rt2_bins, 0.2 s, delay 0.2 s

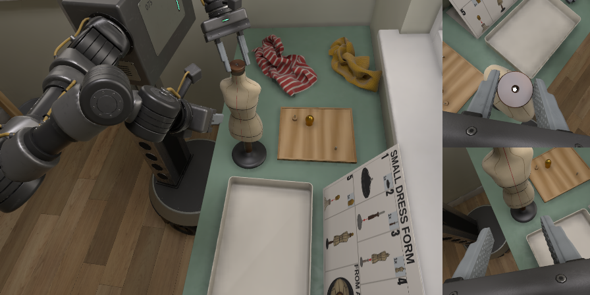R 384 -327 1204, 5 66 -75, 100 -9 -1, 59. L 399 -142 1197, 38 -47 -80, -78 -63 -1, 41. Camera 657 -747 1745, -31 51 -80, 93 33 -14

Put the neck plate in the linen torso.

0 128 128 128 128 128 128 117 128 128 125 128 128 128 184
